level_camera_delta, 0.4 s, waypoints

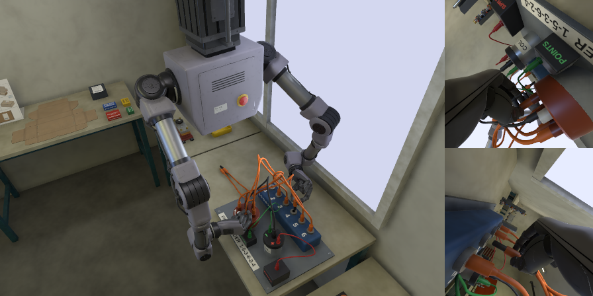R 257 1010 846, -54 13 -83, 83 -5 -55, 9, tips 15 32 124, 21 58 126, 5 55 125, -12 43 55, -28 40 51. L 38 1021 793, 54 -1 84, -84 1 54, 4, tips 10 -37 123, 21 -57 125, 5 -54 126, -12 -43 56, -28 -40 51. Base. Camera 1983, -4 64 77, 100 6 0

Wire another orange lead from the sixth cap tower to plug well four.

R498504500503500503491t503525491i499486495m500488494r500499501l500500500 L497508502499500502496t512456472i498525488m500524485r500499500l500500500
